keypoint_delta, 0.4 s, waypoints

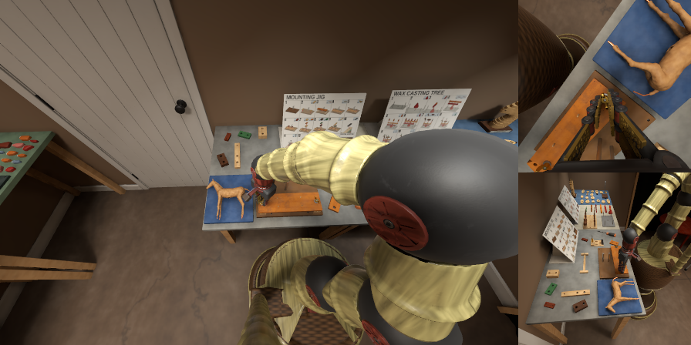R 18 731 295, 0 100 -1, -69 1 72, 12. Base. Head 0 58. Camera 802, 0 85 52, 100 0 0

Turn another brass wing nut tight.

R500499501472501494524501502 B500500500
